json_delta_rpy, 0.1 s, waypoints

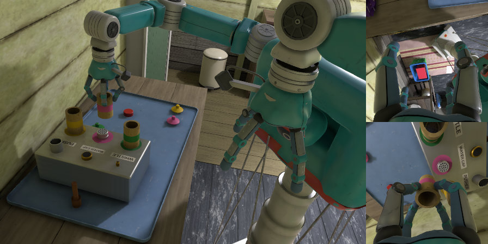R 516 -365 205, -1 0 -100, 95 -31 0, 40, tips 0 -25 123, 27 0 123, 0 28 123, -26 0 123. L 391 154 383, 0 0 -100, 0 -100 0, 126, tips 0 73 123, 73 0 123, 0 -73 123, -73 0 123. Base. Camera 701 406 679, -42 -71 -57, -89 44 12

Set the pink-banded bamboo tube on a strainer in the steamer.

{"right": {"position": {"x": 23.8, "y": 54.7, "z": -7.2}, "rotation": {"roll": -0.2, "pitch": -0.2, "yaw": -0.1}, "grip": 0.20, "thumb": {"thumb_x": 0.0, "thumb_y": 11.9, "thumb_z": -5.5}, "index": {"index_x": -16.0, "index_y": 0.0, "index_z": -6.5}, "middle": {"middle_x": 0.0, "middle_y": -18.0, "middle_z": -6.8}, "ring": {"ring_x": 17.0, "ring_y": 0.0, "ring_z": -7.4}}, "left": {"position": {"x": -0.3, "y": -0.3, "z": 0.0}, "rotation": {"roll": 0.0, "pitch": -0.2, "yaw": 0.2}}, "base": {"forward": 1.0, "left": 0.0, "turn_left": 0.0}}
